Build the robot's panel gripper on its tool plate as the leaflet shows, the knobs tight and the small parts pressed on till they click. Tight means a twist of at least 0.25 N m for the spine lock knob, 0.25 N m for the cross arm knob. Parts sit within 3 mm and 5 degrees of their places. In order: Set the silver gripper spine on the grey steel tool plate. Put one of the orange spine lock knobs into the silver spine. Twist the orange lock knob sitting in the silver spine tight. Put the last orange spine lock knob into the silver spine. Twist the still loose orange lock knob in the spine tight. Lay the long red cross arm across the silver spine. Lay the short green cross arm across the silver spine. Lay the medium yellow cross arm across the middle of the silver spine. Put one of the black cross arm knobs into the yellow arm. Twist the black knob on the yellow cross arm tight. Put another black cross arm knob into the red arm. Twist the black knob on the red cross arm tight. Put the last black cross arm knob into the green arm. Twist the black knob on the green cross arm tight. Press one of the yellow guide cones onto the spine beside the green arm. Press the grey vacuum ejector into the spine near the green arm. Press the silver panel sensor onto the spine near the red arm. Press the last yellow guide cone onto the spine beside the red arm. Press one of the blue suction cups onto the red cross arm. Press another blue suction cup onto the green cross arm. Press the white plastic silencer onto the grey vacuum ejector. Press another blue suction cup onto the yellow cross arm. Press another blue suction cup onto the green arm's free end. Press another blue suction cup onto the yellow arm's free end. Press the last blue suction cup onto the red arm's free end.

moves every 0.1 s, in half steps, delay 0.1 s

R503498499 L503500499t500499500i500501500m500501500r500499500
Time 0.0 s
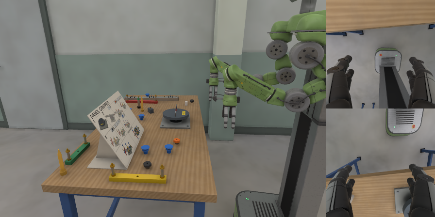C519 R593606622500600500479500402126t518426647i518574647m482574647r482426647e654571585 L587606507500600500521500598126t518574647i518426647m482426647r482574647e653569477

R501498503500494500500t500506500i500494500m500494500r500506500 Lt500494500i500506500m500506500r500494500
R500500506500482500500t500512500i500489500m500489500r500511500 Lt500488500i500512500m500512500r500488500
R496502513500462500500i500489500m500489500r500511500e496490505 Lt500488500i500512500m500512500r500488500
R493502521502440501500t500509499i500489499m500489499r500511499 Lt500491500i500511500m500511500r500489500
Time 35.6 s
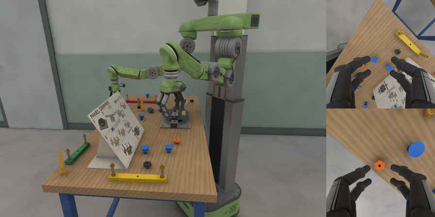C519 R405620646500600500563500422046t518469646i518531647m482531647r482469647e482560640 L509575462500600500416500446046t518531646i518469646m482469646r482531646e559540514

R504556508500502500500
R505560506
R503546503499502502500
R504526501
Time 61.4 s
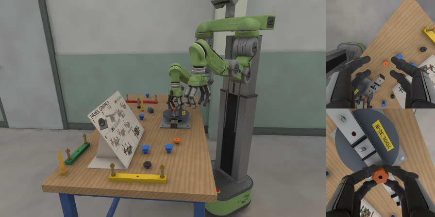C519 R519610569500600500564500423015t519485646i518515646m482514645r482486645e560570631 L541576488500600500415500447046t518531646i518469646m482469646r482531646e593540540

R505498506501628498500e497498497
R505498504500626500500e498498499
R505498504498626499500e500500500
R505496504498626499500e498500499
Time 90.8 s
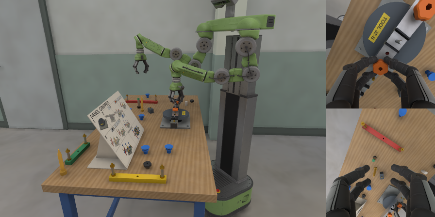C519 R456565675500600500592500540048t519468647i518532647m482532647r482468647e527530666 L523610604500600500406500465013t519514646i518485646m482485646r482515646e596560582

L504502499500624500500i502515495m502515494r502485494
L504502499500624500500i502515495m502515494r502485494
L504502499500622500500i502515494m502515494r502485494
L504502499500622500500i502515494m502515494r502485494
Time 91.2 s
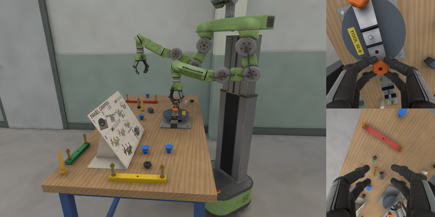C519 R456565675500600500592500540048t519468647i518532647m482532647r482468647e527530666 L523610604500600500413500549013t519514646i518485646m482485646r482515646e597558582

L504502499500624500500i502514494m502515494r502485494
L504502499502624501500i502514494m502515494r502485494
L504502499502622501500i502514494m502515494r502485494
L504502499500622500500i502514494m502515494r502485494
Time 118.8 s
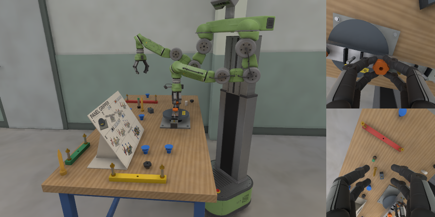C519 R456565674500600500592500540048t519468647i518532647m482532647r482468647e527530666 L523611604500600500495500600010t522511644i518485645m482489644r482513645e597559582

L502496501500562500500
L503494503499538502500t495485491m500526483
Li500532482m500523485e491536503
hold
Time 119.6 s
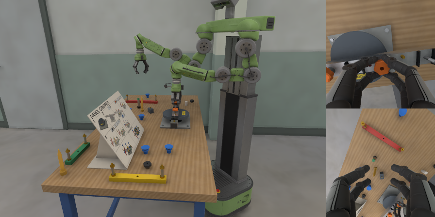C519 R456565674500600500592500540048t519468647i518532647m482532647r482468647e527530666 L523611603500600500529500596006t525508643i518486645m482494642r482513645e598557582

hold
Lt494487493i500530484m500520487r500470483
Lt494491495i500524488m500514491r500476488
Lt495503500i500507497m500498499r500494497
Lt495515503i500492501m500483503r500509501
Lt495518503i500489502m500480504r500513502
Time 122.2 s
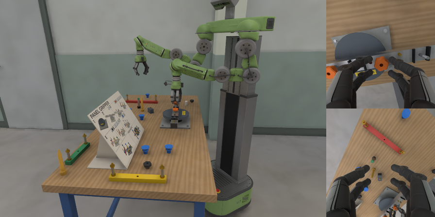C519 R455570677501600500587499550048t519468647i518532647m482532647r482468647e528531667 L523606603500600500531500595036t518526647i518474647m482474647r482526646e596557582

R491596556499442502500 L497446415501454498500
R488600557499440502500 L494456391500442500500r500504500
R490606558501440503500 L492468378498434499500
R491606556501442503500e496532513 L494476372498430499500e482504463
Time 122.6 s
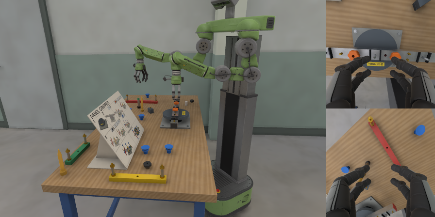C519 R453589688501600499561500579048t519468647i518532647m482532647r482468647e527537672 L522594588500600500503500600047t518532647i518468647m482469647r482532647e595555578

R490604553501444503500 L496480373499430497500e478502462
R489594547501450503500 L498484374498432499500
R492584537501460503500 L498484374498430499500
R497560524501474503500 L503480375498430499500
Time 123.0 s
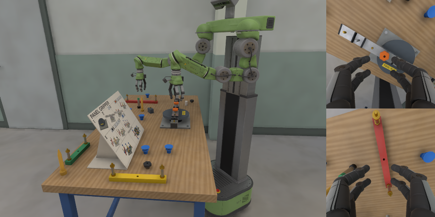C519 R450610699501600499527500596048t519468647i518532647m482532647r482468647e524543677 L520590563500600501455500589048t518532647i518468647m482468647r482532647e592555570

R500538513501486503500 L508476375498428499500
R503516505 L514472374498428499500
L517466380500430500500
Re500558500 L521462381497432501500
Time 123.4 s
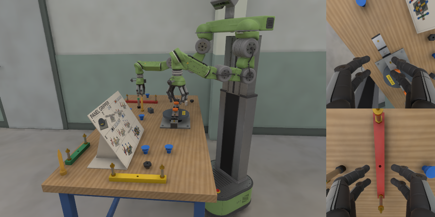C519 R449620702500600500514500599048t519468647i518532647m482532647r482468647e523547679 L521585534501600501414500550048t518532647i518468647m482468647r482532647e588549558

R503498499500500500500 L518460382497432501500
L518460382498432499500
L519458380498434499500
L521458379498434499500
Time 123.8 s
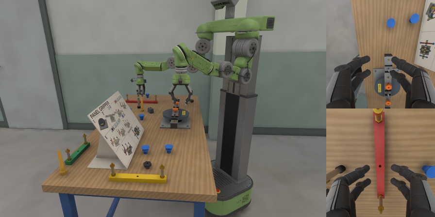C519 R450620702500600500514500599048t519468647i518532647m482532647r482468647e522547679 L525577509501600501400501504048t518532647i518468647m482468647r482532647e585540546

R504496499 L524460382497436501500
L525462393497440501500
L525468407497448501500
L518476435497462501500
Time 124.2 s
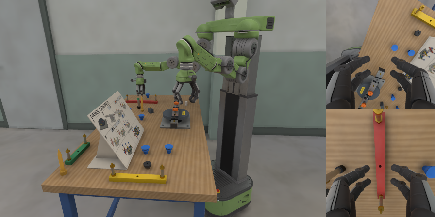C519 R450620702500600500514500599048t519468647i518532647m482532647r482468647e523547679 L529569486501600501408501460048t518532647i518468647m482468647r482532647e582533533

L511484459497476501500
L505492483
L504496495
L504500501500500500500
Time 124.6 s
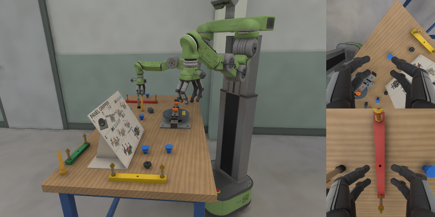C519 R450620702500600500514500599048t519468647i518532647m482532647r482468647e523547679 L531566478500600500415500447048t518532647i518468647m482468647r482532647e582531529

hold
hold
hold
hold
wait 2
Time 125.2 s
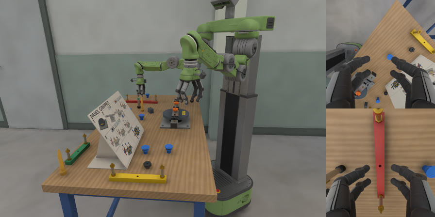C519 R450620702500600500514500599048t519468647i518532647m482532647r482468647e523547679 L531567478500600500415500447048t518532647i518468647m482468647r482532647e582532529

hold
R503514499
R503532499 L504500501
R503556497
R501566496
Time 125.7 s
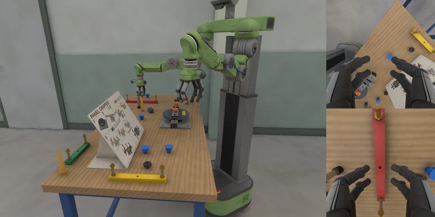C519 R450626702501600500514500599048t519468647i518532647m482532647r482468647e522550679 L531567478500600500415500447048t518532647i518468647m482468647r482532647e582532529

R503558497501500503500 L502498501
R503538499
R504518499
hold
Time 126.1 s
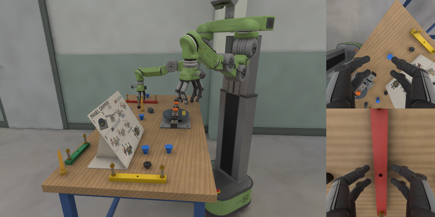C519 R450635702500600500514500599048t519468647i518532647m482532647r482468647e522554679 L530567479500600500415500447048t518532647i518468647m482468647r482532647e582532529

hold
Re503544499
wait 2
Rt500503500i500497500m500497500r500503500
Rt500509500i500491500m500491500r500509500
Rt500512500i500488500m500488500r500512500
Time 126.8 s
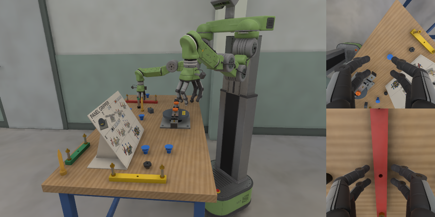C519 R450635702500600500514500599047t519468647i518532647m482532647r482468647e522554679 L530567479500600500415501447048t518532647i518468647m482468647r482532647e582532529

Rt500512500i500488500m500488500r500513500
Rt500503499i500495499m500495499r500505499
Rt500512496i500483494m500483494r500517494
R502498501t500522490i500469485m500469485r500530485
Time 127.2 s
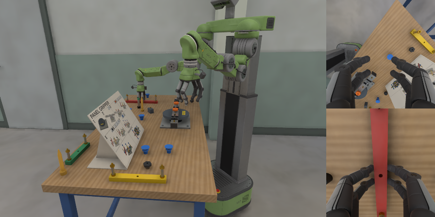C519 R450635702500600500514500599027t519479647i518522647m482522647r482479647e522554679 L531567478500600500415500447048t518532647i518468647m482468647r482532647e582532529

Rt500528486i500462479m500462479r500538479
hold
hold
Rt500526487
hold
R502492501
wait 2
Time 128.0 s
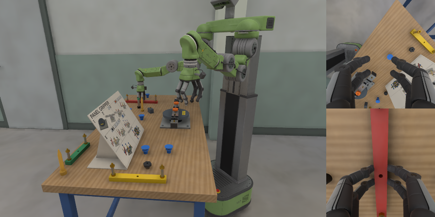C519 R450635702500600500514500599023t519481646i518520646m482520646r482481646e522554679 L530567479500600500415501447048t518532647i518468647m482468647r482532647e582532529

R503494499
hold
R503492499
R503480499e498498499
R503464497498500499500e503502499
R507442490e511508493 Le497498497
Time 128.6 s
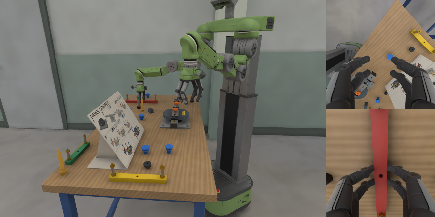C519 R449633702500600500514500599023t519481646i518520646m482520646r482481646e522554679 L530567479500600500415501447048t518532647i518468647m482468647r482532647e582532529

R513422477
R525410447
R538414418
R547424395501502498500
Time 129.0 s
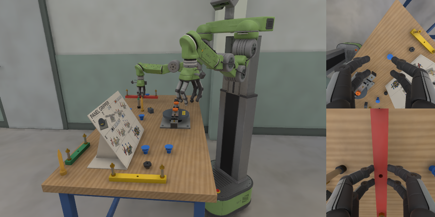C519 R451621697499600499514501599023t519481646i518520646m482520646r482481646e527554676 L530567479500600500415501447048t518532647i518468647m482468647r482532647e582531529

R550432386
R552440380
R554446381
R554452381
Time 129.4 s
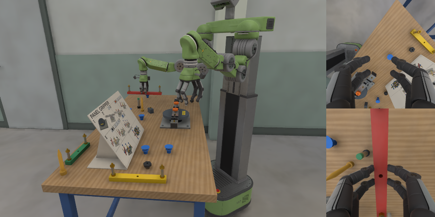C519 R461607675499600500515500599023t519481646i518520646m482520646r482481646e538552666 L531567478500600501415501447048t518532647i518468647m482468647r482532647e582531529

R555456379
R555460377
R557464377499502497500
R556470375
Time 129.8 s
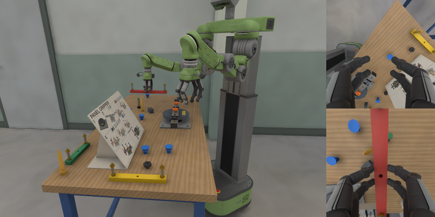C519 R471599651499600500515500599023t519481646i518520646m482520646r482481646e547554658 L531567478500600501415501447048t518532647i518468647m482468647r482532647e582531529

R555478372
R553482370499502497500
R549480369
R548478373
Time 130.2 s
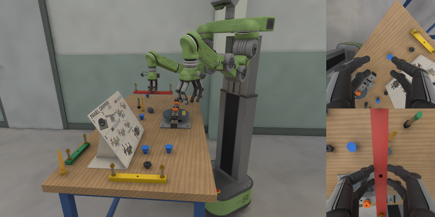C519 R482594625500600501517500599023t519481646i518520646m482520646r482481646e551556650 L531567478500600501415501447048t518532647i518468647m482468647r482532647e582531529

R550480373
R552482374498498499500
R554482374 L503498503
R556482375497496501500
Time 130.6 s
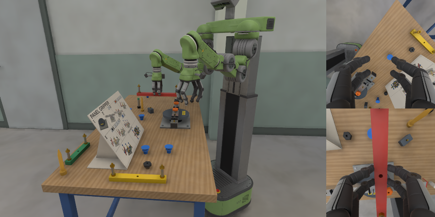C519 R491591598500600501517499599023t519481646i518520646m482520646r482481646e551554640 L531567478500600500415500447048t518532647i518468647m482468647r482532647e582531529

R557486377497496501500e499486437
R558488376498496499500e500478433
R558492376498496499500e497472430
R557498379e500480427
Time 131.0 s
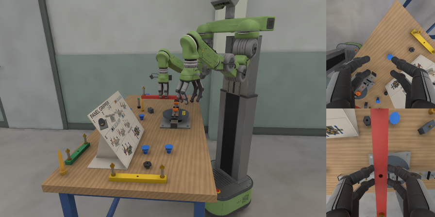C519 R502589572500600501514499599023t519481646i518520646m482520646r482481646e551551627 L531567478500600500415500447048t518532647i518468647m482468647r482532647e582531529

R555506385496496501500e501488429
R548516400496496501500
R540524420497496501500
R526536451
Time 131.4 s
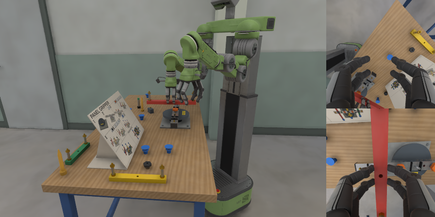C519 R513591549500600501512499599023t519481646i518520646m482520646r482481646e551548613 L531567478500600501415501447048t518532647i518468647m482468647r482532647e582531529

R513540477
R506534494
R502522501
R501510504
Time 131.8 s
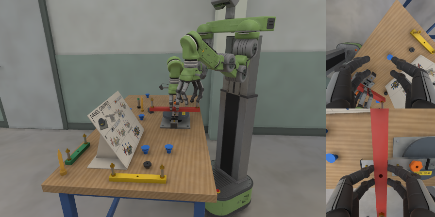C519 R517599541500600501511499599023t519481646i518520646m482520646r482481646e552552608 L531567478500600501415500447048t518532647i518468647m482468647r482532647e582531529

hold
hold
R499494502498500499500
hold
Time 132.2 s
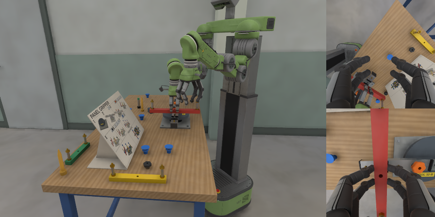C519 R517601541500600500511500599023t519481646i518520646m482520646r482481646e552553608 L531567478500600501415501447048t518532647i518468647m482468647r482532647e582531529

hold
hold
hold
R503496505
R502498507
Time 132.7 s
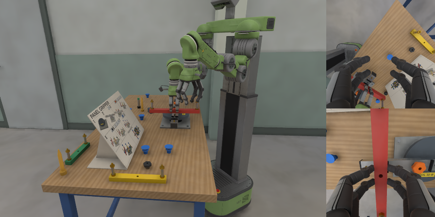C519 R516601541500600500511500599023t519481646i518520646m482520646r482481646e552553608 L531567478500600501415501447048t518532647i518468647m482468647r482532647e582531529

hold
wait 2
R503498505
R502500507
R503504509500498500500
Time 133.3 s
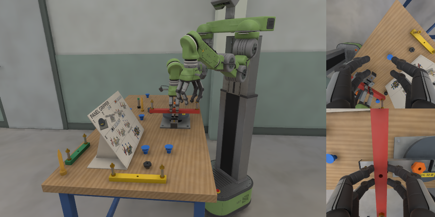C519 R516601541500600500511500599023t519481646i518520646m482520646r482481646e552554609 L531567478500600501415501447048t518532647i518468647m482468647r482532647e582531529

R501506509
R502508507
R503506505i500462479r500536481
R503508503
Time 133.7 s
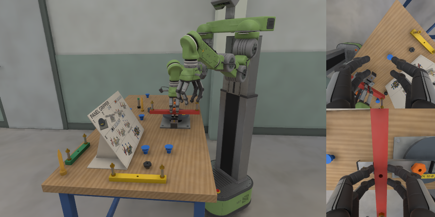C519 R517604542500600500510500599023t519481646i518520646m482520646r482481646e553556610 L531567478500600501415501447048t518532647i518468647m482468647r482532647e582531529

R501508503
R501512503502500501500
R501516504
R501520504
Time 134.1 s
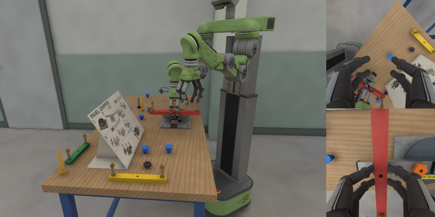C519 R517604542500600500510500599023t519481646i518520646m482520646r482481646e552556610 L531567478500600501415500447048t518532647i518468647m482468647r482532647e582531529

R501514504
R502506507
R502506507
R503512505
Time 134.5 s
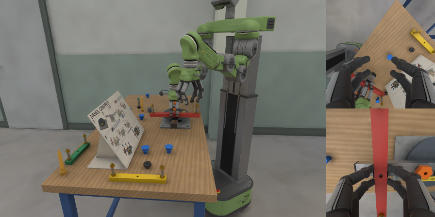C519 R517608542500600500510500599023t519481646i518520646m482520646r482481646e553557610 L531567478500600501415501447048t518532647i518468647m482468647r482532647e582531529

R503516505
R503520505
R500524506
R501520504
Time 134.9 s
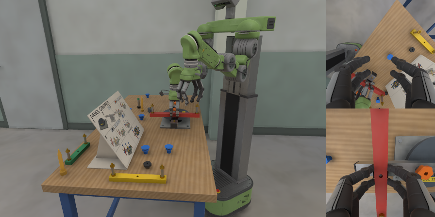C519 R517608542500600500510500600023t519481646i518520646m482520646r482480646e553558610 L531567478500600501415500447048t518532647i518468647m482468647r482532647e582531529

hold
hold
Ri500463480r500536480
R502504507t500519492i500473488m500473488r500527488 L503498503500498500500
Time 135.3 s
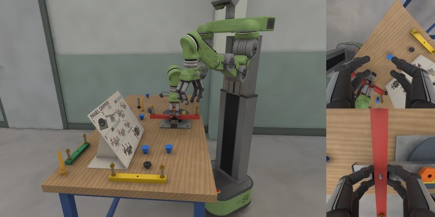C519 R517611542500600500510500599023t519481646i518520646m482520646r482480646e553559610 L531567478500600501415500447048t518532647i518468647m482468647r482532647e582531529

R501502504t500506498i500491497m500492497r500509497 L508498496500490500500
R501498504t500499500i500501500m500501500r500499500 L515498486497476501500
R501496504t500499500i500501500m500501500r500499500 L528498471497454501500
R501494504t500499500i500501500m500501500r500499500 L540500458500434500500
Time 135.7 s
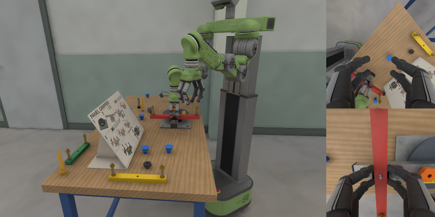C519 R517610542500600500510499599027t519479646i518521646m482521646r482479646e553559610 L533567476500600500422500437048t518532647i518468647m482468647r482532647e583532528

R501482504t500499500i500502500m500502500r500499500 L548498448500418500500
R500466506t500494500i500506500m500506500r500494500 L553498443500410500500
R496446513500506500500t500493500i500506500m500506500r500493500 L556498440500406500500
R485434527500516500500t500499500i500501500m500501500r500498500e494478498 L556498440500404500500e516494461
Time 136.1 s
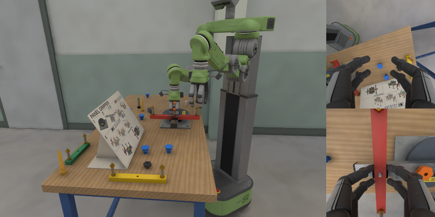C519 R516607542500600500510500599031t519476646i518524646m482523646r482476646e553557610 L541567466500600500462500407048t518532647i518468647m482468647r482532647e586532523

R465430550500532500500e483470520 L554500441498404499500
R448434574500546500500r500503500 L552500441498408499500
R434442590500558500500 L550498447498414499500
R432458598501564498500 L543500455500426500500
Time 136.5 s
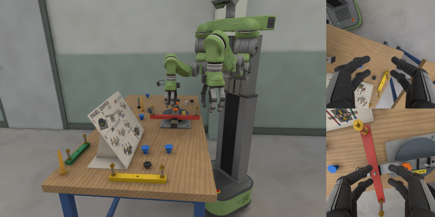C519 R510593551499600500530500595034t519475646i518525646m482525646r482474646e550552615 L552567452500600500529500404048t518532647i518468647m482468647r482532647e590532514

R428464601503566499500 L531498468498446499500
R428466601503566499500 L521498481498468499500
R428466601502566501500 L510498495498486499500
R432466598502564501500
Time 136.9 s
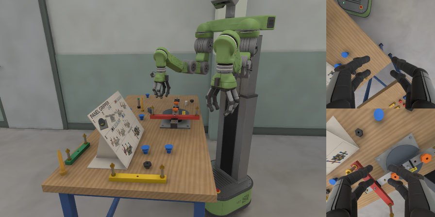C519 R496586570500600500569500573033t519475646i518525646m482525646r482475646e546549624 L559568445500600500564500423048t518532647i518468647m482468647r482532647e592533509

R435466587503560499500
R442470572501554498500 L501496504500500500500
R457480549500538500500
R476488530502524501500
